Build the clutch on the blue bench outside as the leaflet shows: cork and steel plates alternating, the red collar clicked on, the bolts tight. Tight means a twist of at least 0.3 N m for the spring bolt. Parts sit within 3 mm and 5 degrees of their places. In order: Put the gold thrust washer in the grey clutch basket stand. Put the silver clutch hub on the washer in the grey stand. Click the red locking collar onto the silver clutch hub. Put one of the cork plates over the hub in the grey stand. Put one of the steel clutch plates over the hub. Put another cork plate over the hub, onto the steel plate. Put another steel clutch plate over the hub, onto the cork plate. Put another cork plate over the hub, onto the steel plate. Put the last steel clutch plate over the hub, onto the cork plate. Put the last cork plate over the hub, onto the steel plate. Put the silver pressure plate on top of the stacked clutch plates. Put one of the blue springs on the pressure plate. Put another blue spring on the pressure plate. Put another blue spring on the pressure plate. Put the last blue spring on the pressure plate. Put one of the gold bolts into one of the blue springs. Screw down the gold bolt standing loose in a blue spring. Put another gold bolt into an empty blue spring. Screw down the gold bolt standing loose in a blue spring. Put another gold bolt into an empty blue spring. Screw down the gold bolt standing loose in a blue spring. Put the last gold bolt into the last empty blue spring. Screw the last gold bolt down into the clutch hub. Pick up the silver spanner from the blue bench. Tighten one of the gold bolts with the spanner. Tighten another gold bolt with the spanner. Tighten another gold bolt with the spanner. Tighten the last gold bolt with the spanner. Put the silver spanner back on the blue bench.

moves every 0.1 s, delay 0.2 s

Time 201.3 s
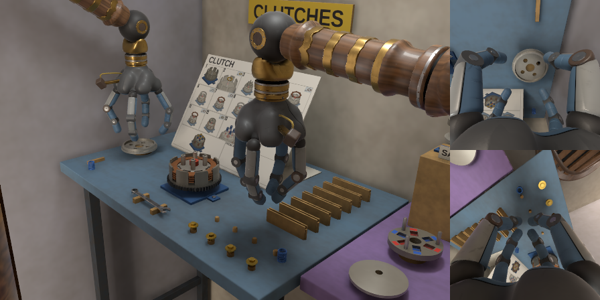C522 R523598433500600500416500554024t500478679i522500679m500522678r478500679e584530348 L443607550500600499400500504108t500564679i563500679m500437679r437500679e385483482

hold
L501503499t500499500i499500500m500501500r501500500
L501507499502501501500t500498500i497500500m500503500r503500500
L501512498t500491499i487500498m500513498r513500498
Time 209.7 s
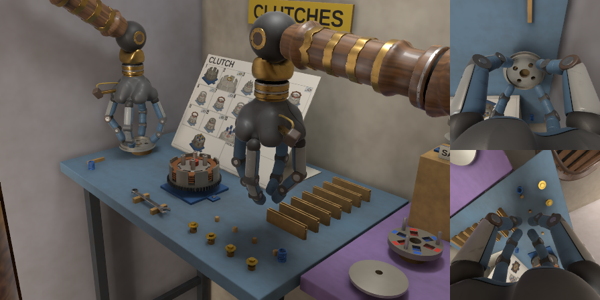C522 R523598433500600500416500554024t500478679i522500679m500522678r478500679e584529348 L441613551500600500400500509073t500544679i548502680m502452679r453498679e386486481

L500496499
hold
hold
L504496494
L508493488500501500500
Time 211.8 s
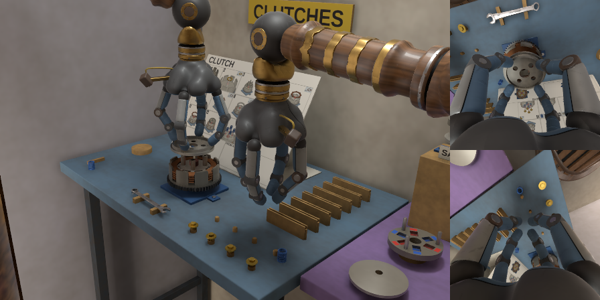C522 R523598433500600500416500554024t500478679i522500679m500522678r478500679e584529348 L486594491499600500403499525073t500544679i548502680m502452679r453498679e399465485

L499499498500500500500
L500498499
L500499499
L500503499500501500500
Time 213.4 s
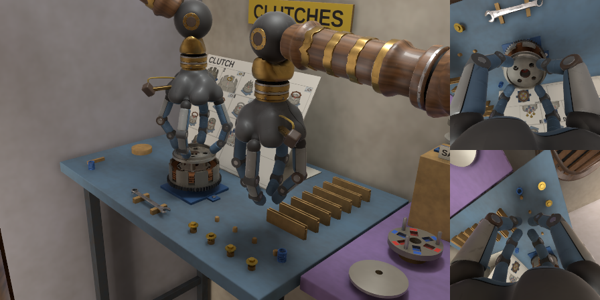C522 R523598433500600500416500554024t500478679i522500679m500522678r478500679e584530349 L486597492500600500403500526073t500545678i548504678m503453678r452499679e401468485

L498508498
L498502498
L498495498e499497500
L499491498e500494500
L499490497e500493500
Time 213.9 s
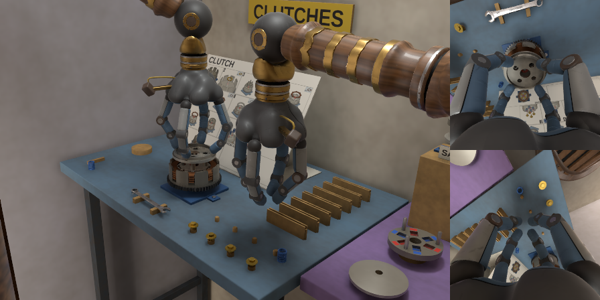C522 R523598433500600500416500554024t500478679i522500679m500522678r478500679e584530349 L486597492500600500404500526073t500545678i548503678m503453679r452499679e400468485

L499493497e501498500
Le501501500
hold
hold
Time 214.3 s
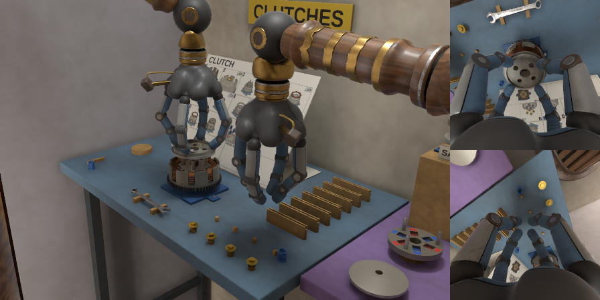C522 R523598433500600500416500554024t500478679i522500679m500522678r478500679e584529348 L486594491500600500404500526073t500545678i548503678m503452679r452499679e399466485

hold
hold
L500499498
hold
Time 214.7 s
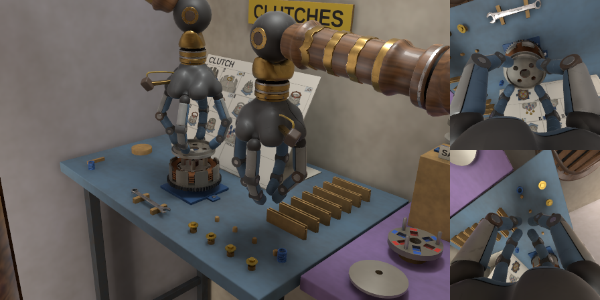C522 R523598433500600500416500554024t500478679i522500679m500522678r478500679e584529348 L486594491500600500404500526073t500545678i548503678m503452679r452499679e399465485

L500500499
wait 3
L500502498500500499500
L501505497500499498500
L500509497
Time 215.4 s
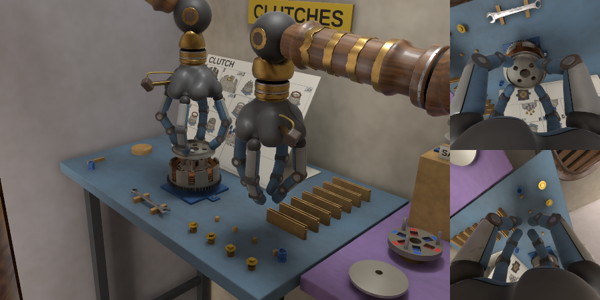C522 R523598433500600500416500554024t500478679i522500679m500522678r478500679e584529348 L486595492500600500404500526073t500545678i548503678m503452679r452499679e399466485

L500511498
L500511499e507508500
L500509499
L500508499
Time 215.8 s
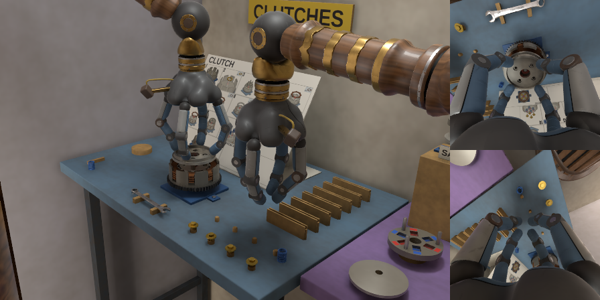C522 R523598433500600500416500554024t500478679i522500679m500522678r478500679e584529348 L486599491501600500403501525073t500545678i548503678m503452679r452499679e400470485

L500506499
L500504498
hold
hold
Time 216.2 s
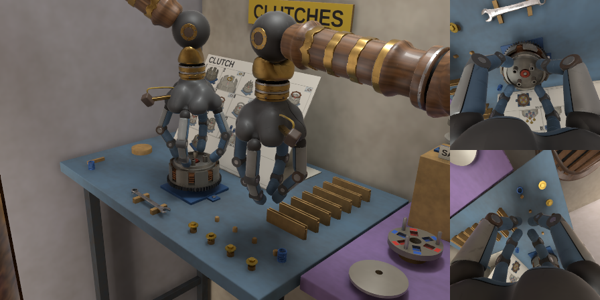C522 R523598433500600500416500554024t500478679i522500679m500522678r478500679e584530348 L486603491501600500403501525073t500545678i548503678m503452679r452499679e400472485

hold
Lt500474489i463497484r537501483
Lt500481493i471497489m497527489r528501489
Lt500496498i489497497m497510496r511501496
Lt500506500i502497500m497498500r498501500
Lt500507500i504497500m498496500r496501500
Lt500508501m499495501r496501500
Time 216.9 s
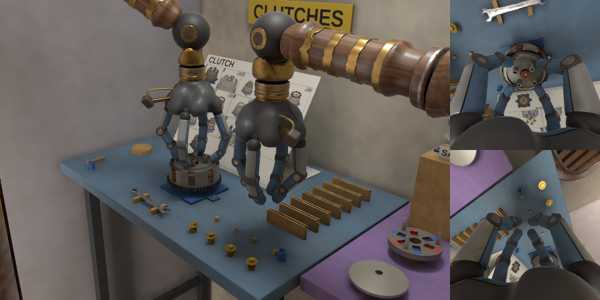C522 R523598433500600500416500554024t500478679i522500679m500522678r478500679e584530348 L486603491501600500403501525073t500545678i548503678m502452679r452499679e400472485

Lt500503501r497500500
Li501500500m500499500
Lt500499500
hold
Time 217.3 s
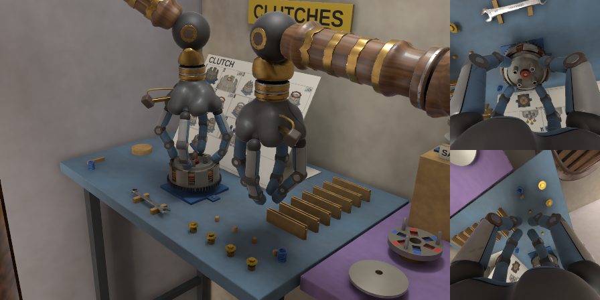C522 R523598433500600500416500554024t500478679i522500679m500522678r478500679e584530348 L486603491501600500403501525083t500552679i552500679m500449679r448500679e400472485

hold
Rt500498500i502500500m500502500r498500500 L500493499
R500500500 L500486499
R500501505500498500500 L499479499500499500500
R499502512500496500500 L497476499500496500500e496485501
R498506524500492500500 L493476501500486500500e495483501
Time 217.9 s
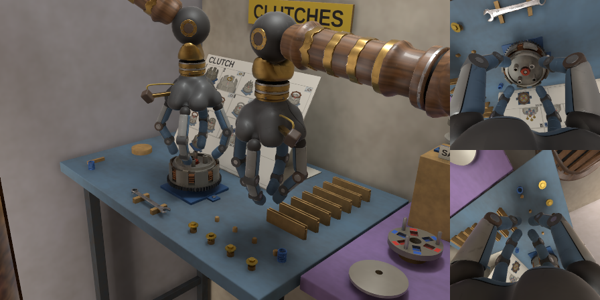C522 R523598434500600500415500553027t500476679i523500679m500523678r477500679e584529349 L486598491501600500403501525083t500552679i552500679m500449679r448500679e399469485

R498509536501488500500 L490479504500476500500e491488500
R497512548501485500500 L486484505500469500500
R497513555501483500500 L483489506500466500500
R497514557501482500500 L480496506499465500500e485501498
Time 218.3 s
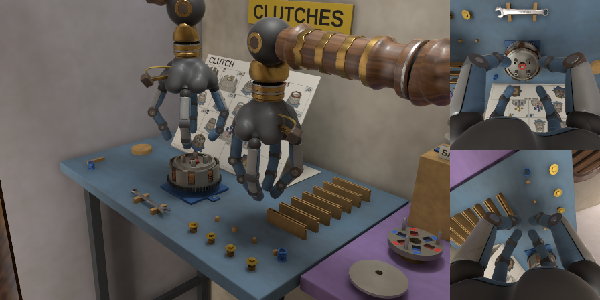C522 R523602450500600499408500538028t500476679i524500679m500524678r476500679e579525363 L482589493501600501400501493083t500552679i552500679m500449679r448500679e393462485

R498513557501482500500e471481547 L479500507499464500500
R497511551501484500500e468482542 L479503507500464500500
R498509542502487500500e470486534 L478506506500464500500
R499506529502491500500 L478507506500465500500
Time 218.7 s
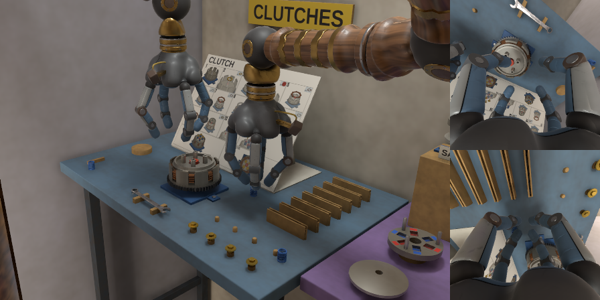C522 R522609474500600498401500513028t500476679i524500679m500524678r476500679e567517383 L473589497501600501419501442083t500552679i552500679m500449679r448500679e385462484

R500503517502494500500 L478507507500465500500
R500501506 L479507507500464500500
L479508507500464500500e485512495
R501499499 L478508507500465500500e486510495
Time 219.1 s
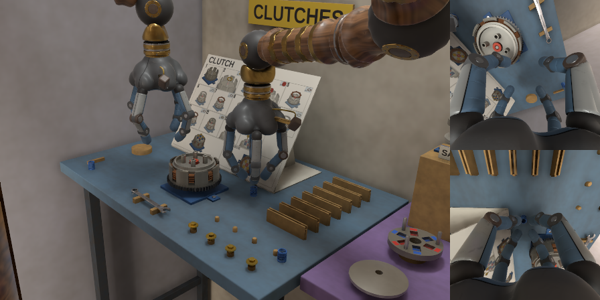C522 R521611483500600499400500503028t500476679i524500679m500524678r476500679e561515390 L464593500501600501461501408083t500552679i552500679m500449679r448500679e376467482

L478508507500465500500e487510495
L478507507500464500500
L478507507500464500500
L478508507500465500500e485511493
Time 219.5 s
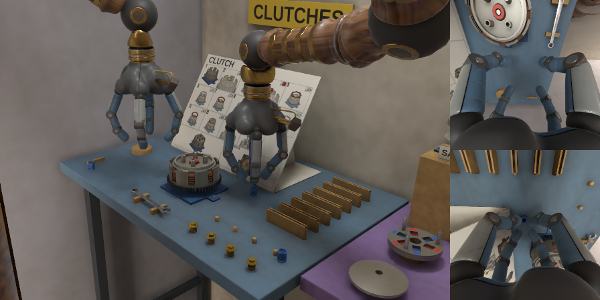C522 R521611483500600500400500503028t500476679i524500679m500524678r476500679e561515390 L454596504500600500515500401083t500552679i552500679m500449679r448500679e368470479

L478507508500465500500e488510494
L478506508501465501500e488513493
L478507507501465501500e487514492
L478508507500464500500e487511492
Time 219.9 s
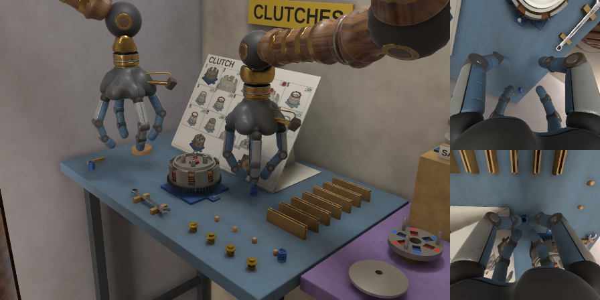C522 R521611483500600500400500504028t500476679i524500679m500524678r476500679e561515390 L444600508500600500564500423083t500552679i552500679m500449679r448500679e361475476

L478508507500464500500e490512493
L479507507500465500500e489512492
L479507507500465500500e489514491
L478507507501464500500e489514491
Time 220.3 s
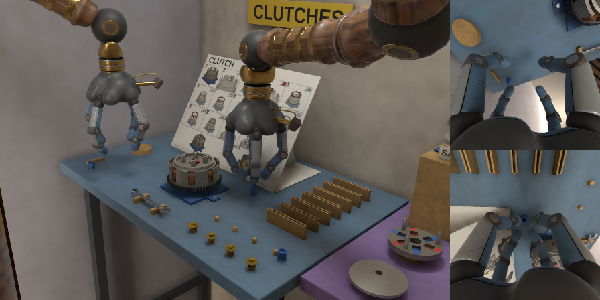C522 R521611483500600500400500503028t500476679i524500679m500524678r476500679e561515390 L435604512500600499594500467083t500552679i552500679m500449679r448500679e354479472

L479507506501466500500e491513492
L484505505500475500500
L490502503500484500500
L494502501501488501500
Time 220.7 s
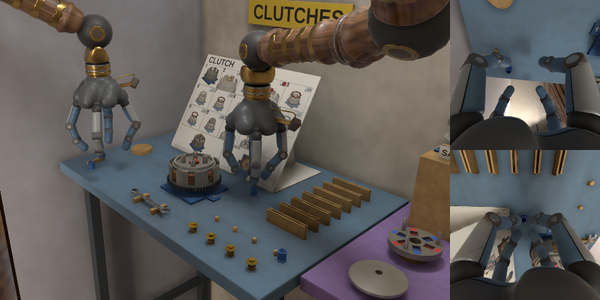C522 R521611483500600500400500504028t500476679i524500679m500524678r476500679e561515390 L426607516500600499599500515083t500552679i552500679m500449679r448500679e349484468

L494502501501488501500
L494502501500489500500e497519492
L493501502500489500500e491544478
L493502501500489500500e492562468
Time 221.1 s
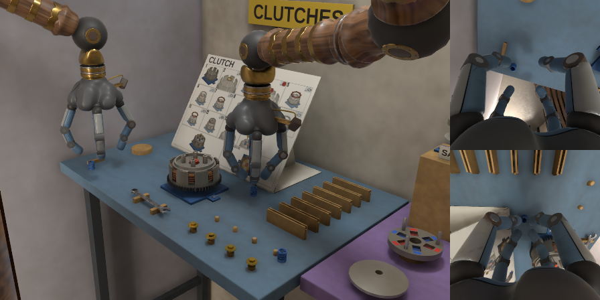C522 R522611483500600500400500504028t500476679i524500679m500524678r476500679e561515390 L423608517500600499594500533083t500552679i552500679m500449679r448500679e347488465

L493502501501489500500e499563467
L494502501501489501500e506556469
L494502501500490501500e512551473
L494502501500490501500e515546475
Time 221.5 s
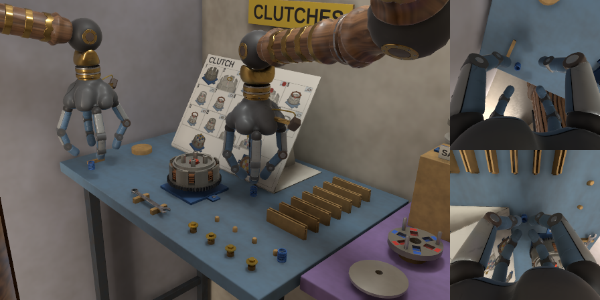C522 R521611483500600500400500503028t500476679i524500679m500524678r476500679e561515390 L420609518500600499587500549083t500552679i552500679m500449679r448500679e344513451

L494502501501490501500e518541477
L494502501501489501500e521537478
L494502501501489501500e522533481
L496501500500493501500e516520490
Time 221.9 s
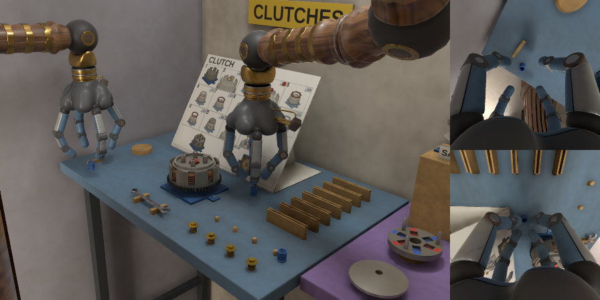C522 R521611483500600500400500504028t500476679i524500679m500524678r476500679e561515390 L417611520500600499578500562083t500552679i552500679m500449679r448500679e350531440

Le508507498
hold
L501499498
hold
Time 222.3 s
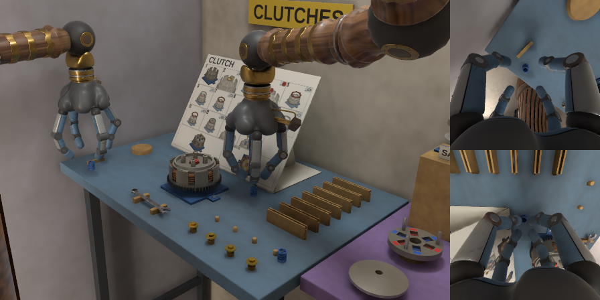C522 R521611483500600500400500503028t500476679i524500679m500524678r476500679e561515390 L415611520500600499574501567083t500552679i552500679m500449679r448500679e353537436

hold
hold
R501498498 L501498498
hold
hold
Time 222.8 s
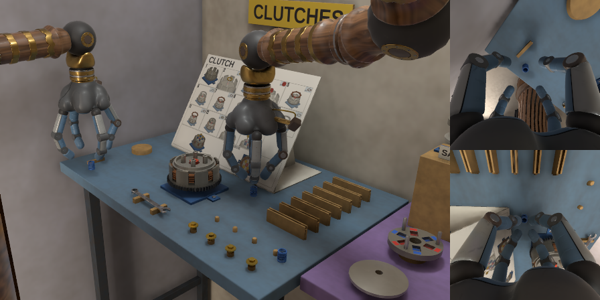C522 R522611483500600500400500504028t500476679i524500679m500524678r476500679e561515390 L416611520500600499574501567083t500552679i552500679m500449679r448500679e353537436

hold
R500504498501499501500 L500501499501500500500t500495500i496500500m500505500r505500500e505504499
R500509498 L500503499t500489500i490500500m500511500r511500500e508508496
R500513498 L500504499501500499500t500488500i489500500m500512500r512500500e509509496
R500515499 L500505499t500488500i489500500m500512500r512500500e509508496
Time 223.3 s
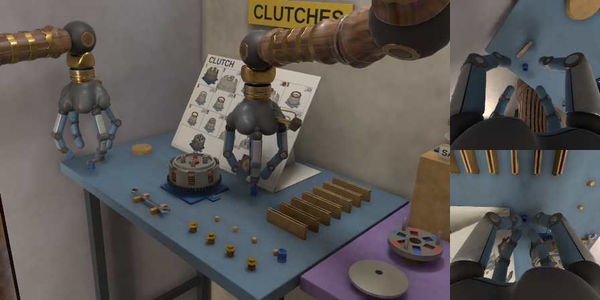C522 R522612483500600500400500503028t500476679i524500679m500524678r476500679e561516389 L416612520500600500574500567078t500549679i550500679m500451679r451500679e355539435

R500515498 L500510499t500488500i488500500m500512500r512500500e514511494
R501512498 L500514499t500488500i488500500m500512500r513500500e517514493
L501515498t500489500i488500500m500512500r513500500e516512494
R500501498 L500512498t500494500i490500500m500506500r506500500e512509497
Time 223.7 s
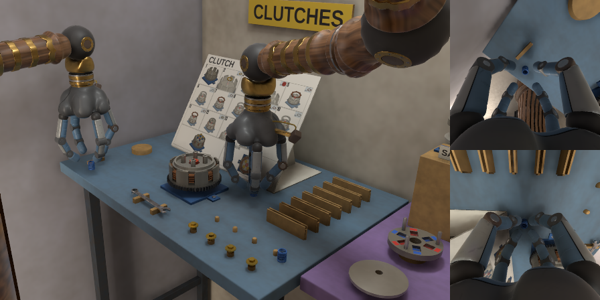C522 R522619483499600500400499503028t500476679i524500679m500524678r476500679e558518389 L416616520501600500574500567047t500533679i536500679m500466679r465500679e360544431

L500505499t500497500i495500500m500505500r505500500
L500501498t500498499i498500499m500504499r504500499
Lt500499500i498500500m500502500r502500500
hold
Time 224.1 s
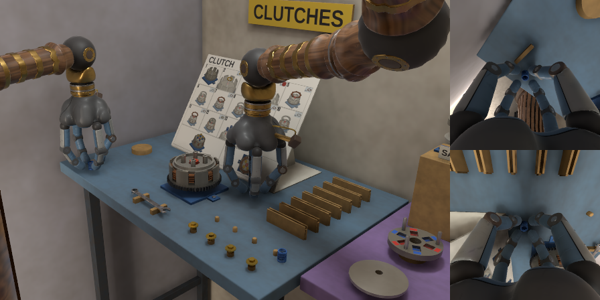C522 R521620483499600500400499503028t500476679i524500679m500524678r476500679e558518389 L416620520501600500575499567029t500524679i525500679m500475679r476500679e362547429

R501499499t500503500i497500500m500498500r503500500
Rt500505500i495500500m500496500r505500500
Rt500505500i495500500r505500500
Rt500505500i495500500m500496500r505500500
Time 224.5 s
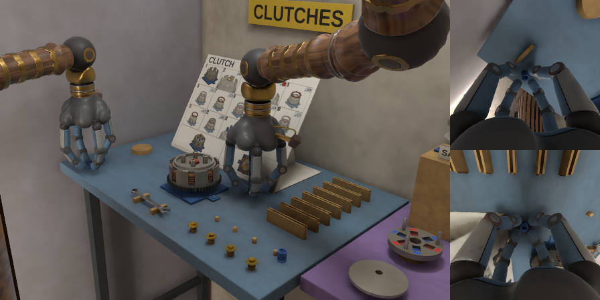C522 R522620483499600500400499503024t500479679i522500679m500522679r478500679e558518389 L416620520501600500574499567028t500524679i524500679m500476679r476500679e362547429

Rt500501500i499500500r501500500
Rt500504498i493500497m500494498r506500497
Rt500501500i498500500m500498500r502500500
Rt500503499i495500498m500497498r505500498
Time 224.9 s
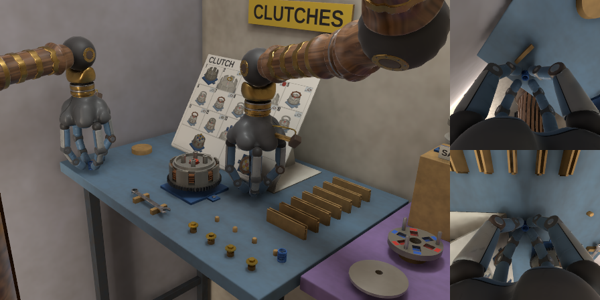C522 R522620483499600500400499503015t500483679i518500679m500518678r483500679e558518389 L416620520501600500574499567028t500524679i524500679m500476679r476500679e362547429

Rt500507496i489500494m500490494r511500494
Rt500511494i484500491m500485492r516500491
R500498498t500508495i487500492m500488493r513500492
R500493498
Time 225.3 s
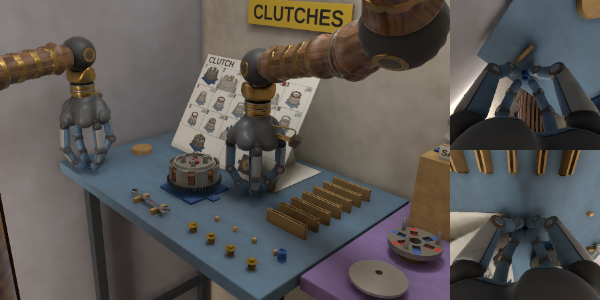C522 R522620483499600500400499503012t500485678i516500678m500516677r484500678e558518389 L416620520501600500574499567028t500524679i524500679m500476679r476500679e362547429

R499485499
R495476500t500509495i486500492m501488493r514500492
R488469502t500510494i484500491m501486492r515500491
R475463505500501500500r516500491
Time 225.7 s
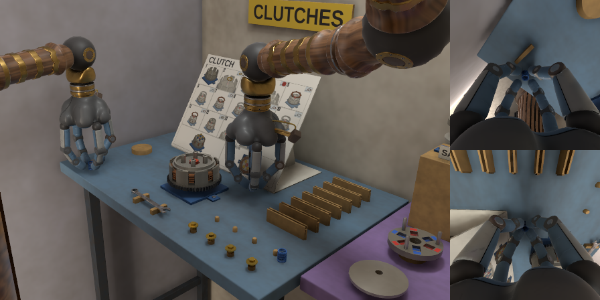C522 R521614483499600501400499503012t500484678i516500678m500516677r484500678e560517389 L416620520501600500574500567028t500524679i524500679m500476679r476500679e362547429

R463461507m500486492e486482520
R456462508499501500500e480480523
R457464509500501500500
R463477507500501500500
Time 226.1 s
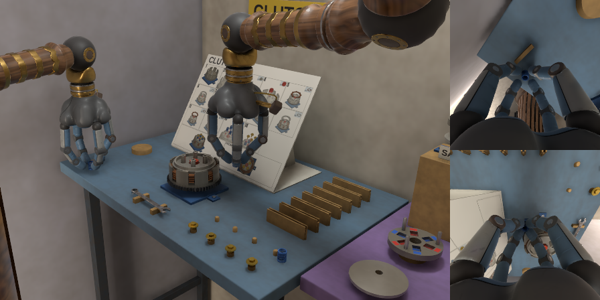C522 R506598487500600501400500504011t500485677i516500678m500516677r485500678e556510396 L416620520501600500574500567028t500524679i524500679m500476679r476500679e362546429

R471490505500501500500
R482502502
R491508500500501501500
R497507499
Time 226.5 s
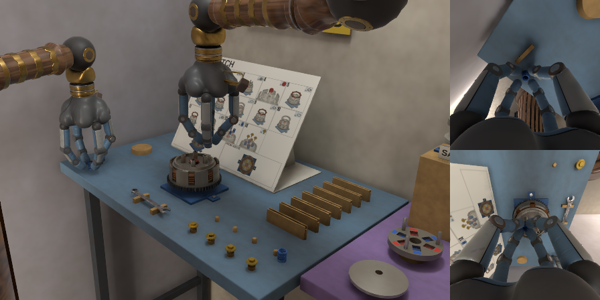C522 R493593490500600500400500505011t500485677i516500678m500516677r485500678e548507402 L415620520501600500574499567028t500524679i524500679m500476679r476500679e362547429

hold
hold
hold
R501503499501498500500
R502508500501496499500
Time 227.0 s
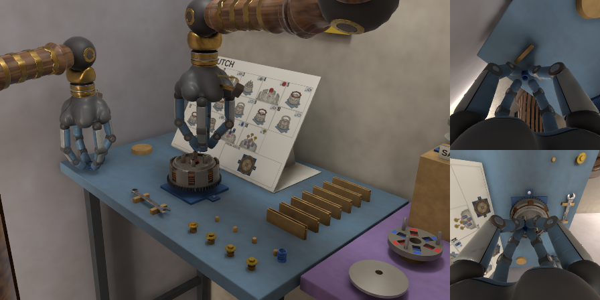C522 R492595490499600500400499506011t500485677i516500678m500516677r485500678e547508402 L416620520501600500574500567028t500524679i524500679m500476679r476500679e362547429

R502511499
R501512499
R501511498
R500509498
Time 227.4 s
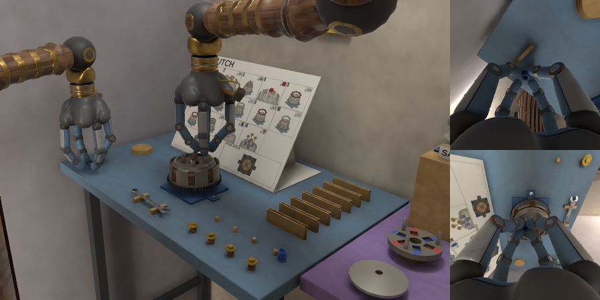C522 R493599491500600501400500503011t500485677i516500678m500516677r484500678e545510401 L416620520501600500574499567028t500524679i524500679m500476679r476500679e362547429

R500505498
R500501498
hold
hold
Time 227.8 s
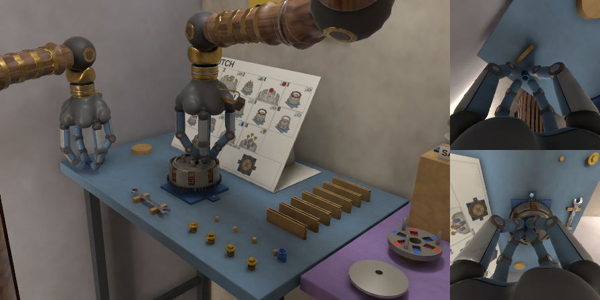C522 R493602491500600501400500503011t500485677i515500678m499516677r484500678e544511401 L416620520501600500574499567028t500524679i524500679m500476679r476500679e362547429

Rt500505498i492500496m500493497r508500496
Rt500499500i499500500m500499500r501500500
Ri501500500m500501500r499500500
Rt500499499i502500499m500501499r499500499
Rt500498499i502500499m500502499r498500499
Rt500497500i503500500m500503500r498500500
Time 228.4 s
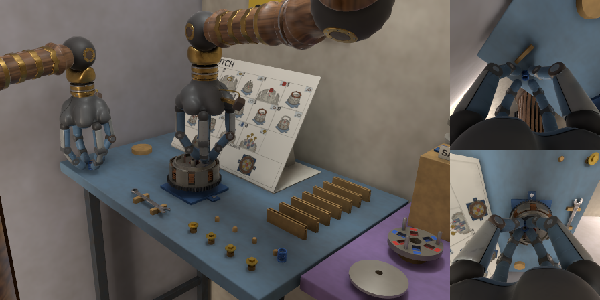C522 R493602491500600501400500503015t500483678i517500679m499517678r483500679e544511401 L416620520501600500574499567028t500524679i524500679m500476679r476500679e362547429

Rt500497500m500503500r497500500
Ri503500500m500502500
Rt500498501i503500501m500502501r497500501
Rt500498501
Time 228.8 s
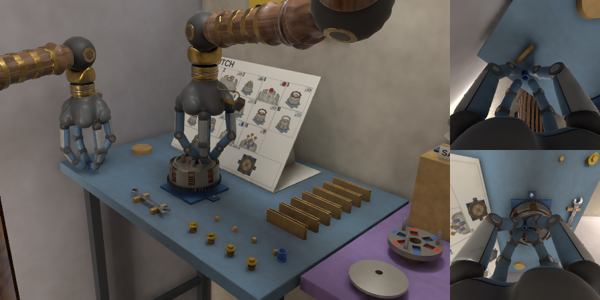C522 R493602491500600501400500503021t500480677i520500678m499520677r480500678e544511401 L416620520501600500574499567028t500524679i524500679m500476679r476500679e362547429

Rt500498501i502500501m501502501r498500501
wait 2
Lt500495500i495500500m500506500r506500500
hold
Lt500494499i494500499m500507499r507500499
Lt500498499m500504498r504500498
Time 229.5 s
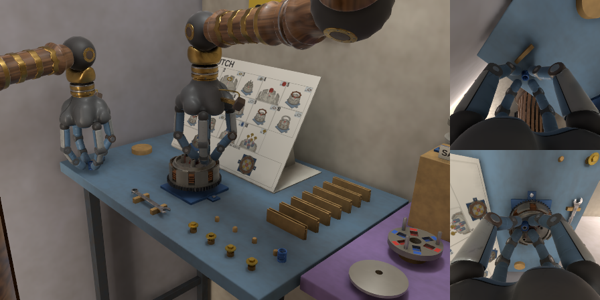C522 R493602491500600501400500503026t500477679i523500679m500523678r477500679e544511401 L416620520501600500574499567023t500521679i522500679m500478680r478500680e362547429

Lt500494497i492500496m500509495r509500495
Lt500499500i498500499m500502499r502500499
Lt500495498i493500497m500508497r508500497
Lt500491495i487500493m500514493r514500493
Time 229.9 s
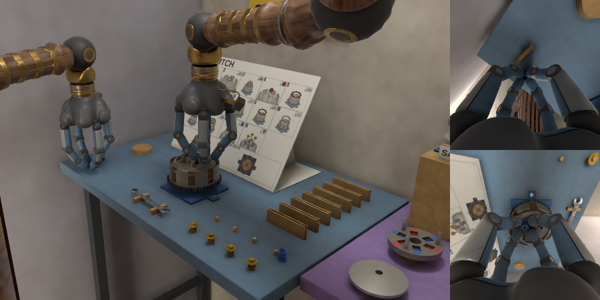C522 R493602491500600501400500503026t500477679i523500679m500523678r477500679e544511401 L416620520501600500574499567014t500517678i517500678m500484678r484500678e362547429

Lt500489493i484500490m500517490r517500490
Lt500490494i485500491m500515491r515500491
R501496498e498495504 L500495499i486500492
R501490498 L500489499m500515491r515500491
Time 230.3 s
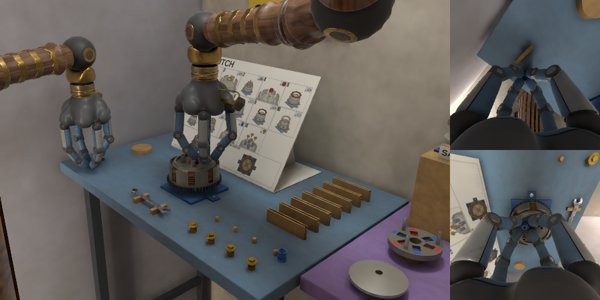C522 R493602491500600501400500503026t500477679i523500679m500523678r477500679e544511401 L416620520501600500574499567012t500516678i516500677m500485678r485500678e362547429

R501483498 L502482498500502500500i485500492
R501479497 L506478496500505500500
R505482491500501500500 L513478493500513501500
R510491481499502500500 L525481488500524500500e497490513
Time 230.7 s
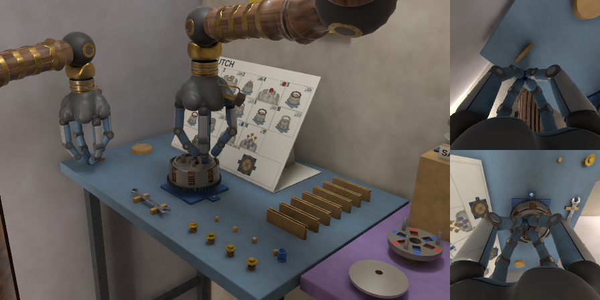C522 R493598491500600501400500503026t500477679i523500679m500523678r477500679e547508401 L416615520501600500576499565012t500516678i516500678m500485678r485500678e361546430

R516502468499503500500 L534483484500532500500e497488516
R522508458500504501500 L536483484500535500500e499487518
R526511452500505501500 L537484483500536500500e502486520
R528512449499505500500e535517463 L537484483500536500500e504485522
